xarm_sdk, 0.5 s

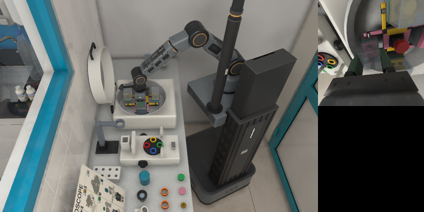R 151 504 159, 1 -1 -100, 91 -41 1, 44. Base. Camera -785 834 1228, 60 -28 -75, -43 -90 0
arm.set_servo_cartesian([150.7, 504.2, 159.1, 179.4, 0.2, 66.1])
arm.set_gripper_position(397)
base.move(0.0, 0.0, 0.0)

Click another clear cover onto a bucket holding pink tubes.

arm.set_servo_cartesian([150.7, 504.4, 155.1, 179.3, -0.2, 66.1])
arm.set_gripper_position(307)
